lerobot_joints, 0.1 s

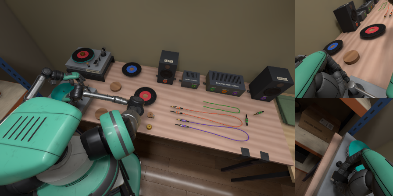R joints 48 32 -52 118 44 -75 19, 445 8 97, 5 4 -100, 69 72 6, 13, tips 15 31 124, 24 58 125, 6 58 125, -10 43 56, -22 41 51. L joints 78 7 -64 48 109 -71 -50, 556 -95 131, -22 -27 -94, -12 96 -25, 0, tips 21 -44 80, 18 -48 125, 6 -44 75, -10 -40 66, -22 -39 60. Torso joints 277. Base. Camera -192 -221 913, 49 -25 -84, -44 -90 1
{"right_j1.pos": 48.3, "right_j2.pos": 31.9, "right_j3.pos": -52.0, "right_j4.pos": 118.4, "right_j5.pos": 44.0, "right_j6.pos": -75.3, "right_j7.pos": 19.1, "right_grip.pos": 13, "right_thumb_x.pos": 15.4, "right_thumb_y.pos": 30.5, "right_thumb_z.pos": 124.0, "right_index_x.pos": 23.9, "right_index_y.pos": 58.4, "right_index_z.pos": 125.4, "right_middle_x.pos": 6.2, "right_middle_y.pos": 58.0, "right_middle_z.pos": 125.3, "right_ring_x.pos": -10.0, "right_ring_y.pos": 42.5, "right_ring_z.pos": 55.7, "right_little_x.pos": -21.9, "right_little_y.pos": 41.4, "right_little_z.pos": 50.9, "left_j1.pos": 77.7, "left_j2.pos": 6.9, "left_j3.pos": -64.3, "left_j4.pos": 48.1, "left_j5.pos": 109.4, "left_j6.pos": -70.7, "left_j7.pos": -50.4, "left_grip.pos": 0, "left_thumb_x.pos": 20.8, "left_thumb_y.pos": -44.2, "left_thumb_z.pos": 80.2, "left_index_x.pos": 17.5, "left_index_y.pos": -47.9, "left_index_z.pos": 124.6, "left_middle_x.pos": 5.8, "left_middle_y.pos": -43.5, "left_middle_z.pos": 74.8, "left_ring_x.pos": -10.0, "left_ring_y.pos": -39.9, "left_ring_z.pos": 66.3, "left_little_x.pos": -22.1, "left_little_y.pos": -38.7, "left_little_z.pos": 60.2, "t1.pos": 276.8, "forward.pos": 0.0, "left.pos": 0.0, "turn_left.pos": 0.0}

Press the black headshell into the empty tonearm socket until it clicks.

{"right_j1.pos": 48.5, "right_j2.pos": 32.5, "right_j3.pos": -51.8, "right_j4.pos": 117.9, "right_j5.pos": 44.2, "right_j6.pos": -74.6, "right_j7.pos": 18.0, "right_grip.pos": 0, "right_thumb_x.pos": 17.1, "right_thumb_y.pos": 50.0, "right_thumb_z.pos": 117.4, "right_index_x.pos": 22.2, "right_index_y.pos": 49.2, "right_index_z.pos": 122.3, "right_middle_x.pos": 5.3, "right_middle_y.pos": 48.4, "right_middle_z.pos": 120.0, "right_ring_x.pos": -10.5, "right_ring_y.pos": 42.1, "right_ring_z.pos": 55.7, "right_little_x.pos": -21.5, "right_little_y.pos": 41.5, "right_little_z.pos": 50.8, "left_j1.pos": 77.6, "left_j2.pos": 5.9, "left_j3.pos": -64.2, "left_j4.pos": 46.1, "left_j5.pos": 109.3, "left_j6.pos": -70.8, "left_j7.pos": -51.6, "left_grip.pos": 0, "left_thumb_x.pos": 20.7, "left_thumb_y.pos": -44.3, "left_thumb_z.pos": 80.1, "left_index_x.pos": 17.2, "left_index_y.pos": -47.8, "left_index_z.pos": 124.6, "left_middle_x.pos": 5.8, "left_middle_y.pos": -43.3, "left_middle_z.pos": 75.0, "left_ring_x.pos": -9.9, "left_ring_y.pos": -39.9, "left_ring_z.pos": 66.2, "left_little_x.pos": -22.0, "left_little_y.pos": -38.7, "left_little_z.pos": 60.1, "t1.pos": 276.8, "forward.pos": -0.1, "left.pos": -0.2, "turn_left.pos": 0.0}
